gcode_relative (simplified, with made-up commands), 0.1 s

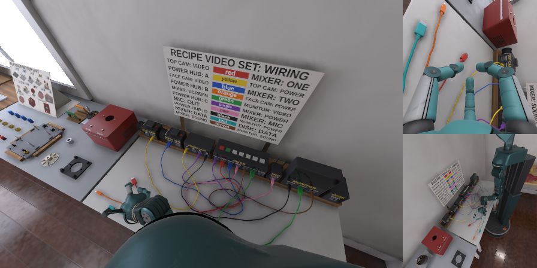R 407 181 94, 81 25 -53, 51 -75 42, 29, tips 0 -23 153, 20 11 152, -20 11 152. Base. Head -18 50. Camera 103 -24 734, 62 -20 -76, -30 -95 0

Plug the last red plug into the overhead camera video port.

G91 G1 X6.0 Y0.8 Z-10.7 A0.0 B0.0 C0.0 S29.2
